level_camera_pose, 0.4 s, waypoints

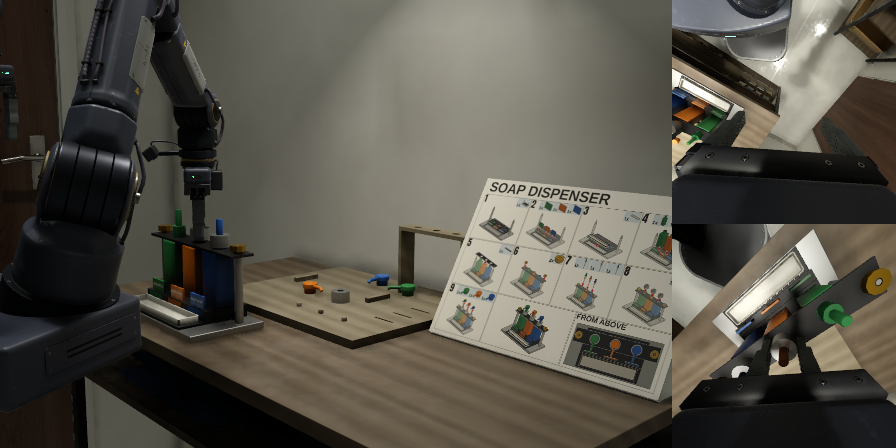R -256 250 1452, -1 100 0, -13 0 99, 35. L -642 68 1445, 0 100 0, -93 0 37, 110. Base. Camera 1192, 0 16 99, 100 0 0
R436562613499600500487500599035 L340517611500600500407500537110 B500500500

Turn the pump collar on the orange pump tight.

R436563613500600500569501573030
